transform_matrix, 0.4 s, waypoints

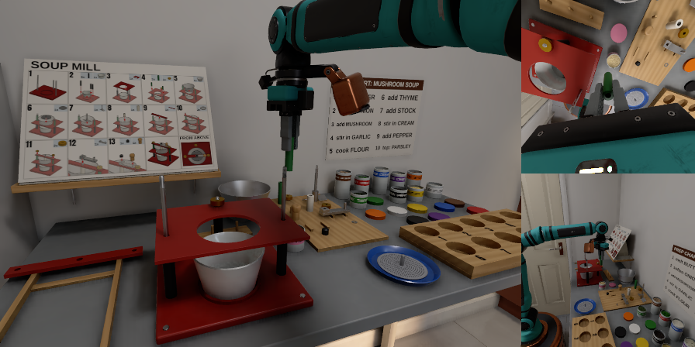R 648 92 256, 0 -1 -100, 67 -74 1, 17. Base. Camera 65 265 353, 95 -18 -26, -18 -98 1
matrix: 0.743 0.669 0.002 0.648 0.669 -0.743 -0.007 0.092 -0.003 0.007 -1.000 0.256; gripper: 0.017
base: 0.000 0.000 0.000

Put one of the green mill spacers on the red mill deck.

matrix: 0.742 0.670 -0.002 0.547 0.670 -0.742 -0.003 0.129 -0.004 0.001 -1.000 0.322; gripper: 0.000
